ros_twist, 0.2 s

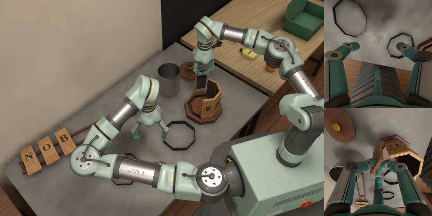R 593 24 175, 0 0 -100, -99 14 0, 4, tips 0 -14 146, 7 5 144, -4 5 146. L 355 321 190, 0 0 -100, 97 -26 0, 95, tips 0 55 147, 48 -28 147, -48 -28 146. Base. Camera -250 421 1131, 59 -14 -80, -28 -96 -3

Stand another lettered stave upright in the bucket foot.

right_twist: {linear: {x: -0.032, y: 0.008, z: -0.021}, angular: {x: 0.00, y: -0.09, z: -0.05}}
right_gripper: {position: 0.004}
right_thumb: {thumb_x: 0.000, thumb_y: 0.000, thumb_z: 0.000}
right_index: {index_x: 0.000, index_y: 0.000, index_z: 0.000}
right_middle: {middle_x: 0.000, middle_y: 0.000, middle_z: 0.000}
left_twist: {linear: {x: 0.000, y: 0.000, z: 0.000}, angular: {x: 0.00, y: 0.00, z: 0.00}}
left_gripper: {position: 0.094}
left_thumb: {thumb_x: 0.000, thumb_y: 0.000, thumb_z: 0.000}
left_index: {index_x: 0.000, index_y: 0.000, index_z: 0.000}
left_middle: {middle_x: 0.000, middle_y: 0.000, middle_z: 0.000}
cmd_vel: {linear: {x: 0.000, y: 0.000}, angular: {z: 0.00}}
